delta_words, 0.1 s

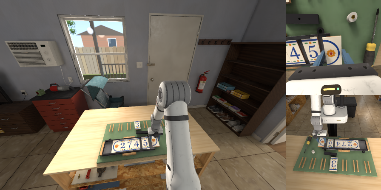R 96 696 508, 1 100 -1, 99 0 13, 54. Camera 749, 0 48 88, 100 0 0

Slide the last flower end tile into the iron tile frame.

R down 6 tipaway 0 close 9
